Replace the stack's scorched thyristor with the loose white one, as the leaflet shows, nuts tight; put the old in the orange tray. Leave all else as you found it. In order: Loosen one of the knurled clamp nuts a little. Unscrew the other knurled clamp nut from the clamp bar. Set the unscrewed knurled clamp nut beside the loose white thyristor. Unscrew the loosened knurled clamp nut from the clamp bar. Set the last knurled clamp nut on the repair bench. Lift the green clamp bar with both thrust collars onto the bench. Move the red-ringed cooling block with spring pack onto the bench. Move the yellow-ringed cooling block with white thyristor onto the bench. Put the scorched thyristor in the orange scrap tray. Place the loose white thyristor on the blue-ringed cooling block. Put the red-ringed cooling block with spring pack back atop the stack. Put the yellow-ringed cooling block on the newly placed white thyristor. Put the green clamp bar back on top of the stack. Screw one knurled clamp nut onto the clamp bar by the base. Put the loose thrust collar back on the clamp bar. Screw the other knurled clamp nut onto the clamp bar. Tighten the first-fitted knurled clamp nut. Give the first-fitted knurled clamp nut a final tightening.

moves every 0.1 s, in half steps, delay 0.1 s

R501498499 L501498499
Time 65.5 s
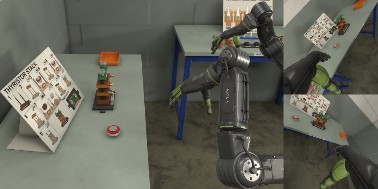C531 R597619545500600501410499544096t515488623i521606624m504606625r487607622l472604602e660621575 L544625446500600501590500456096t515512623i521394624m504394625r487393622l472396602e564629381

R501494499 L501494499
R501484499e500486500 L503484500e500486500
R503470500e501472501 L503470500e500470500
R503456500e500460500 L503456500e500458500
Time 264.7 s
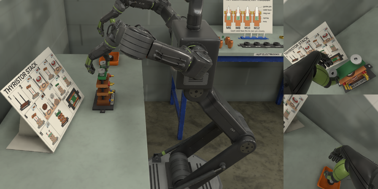C531 R455630638500600499400500497042t515518624i521575625m504575625r487576621l473578609e534602689 L455637540500600507600500499041t518484625i521428625m504428625r488428621l472425610e498578461

L530498485t494493499
L532498505t499498500
L523498525t502500500e494484522
L512498538i500503500
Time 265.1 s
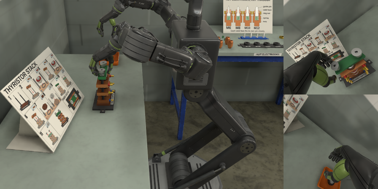C531 R455630637501600500400501497042t515518624i521575625m504575625r487576621l473578609e534602689 L460637539500600507600500500038t514478624i521421626m504428625r488428621l472425610e499577461

L507500545i500508499
L507500545i500510499
L506500544t500501500i500508499m501507499
L501498538i500502500m501509499
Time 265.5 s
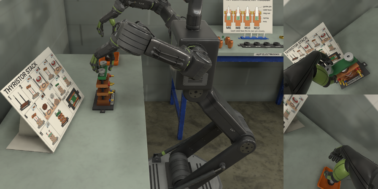C531 R455630638500600500400500497042t515518624i521575625m504575625r487576621l473578609e534602689 L460637548500600507600500500036t515478624i521430625m504425625r487422622l472425610e495575469

L485500517i500498500m500506499
L468500492m500501500r501507499
L468500470m500498500e506508478
L480498459r500501500
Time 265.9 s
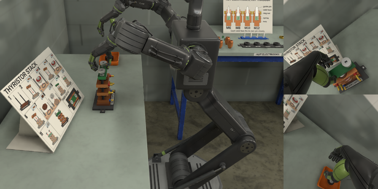C531 R455630638500600500400500497042t515518624i521575625m504575625r487576621l473578609e534602689 L455638548500600507600500499035t515479624i521428625m504429625r488428621l472425610e494576469

L493498455r500499500
L502498453
L515498455t493496500
L525498465t491492499
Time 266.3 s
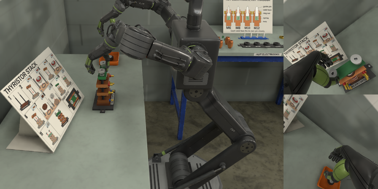C531 R455630638500600499400500497042t515518624i521575625m504575625r487576621l473578609e534602689 L455638540500600507600500499041t517484625i521428625m504428625r488428621l472425610e498578461

L531500487t495492499
L534498506t500498500
L523498525t502501500
L512498538i501503500e484484535
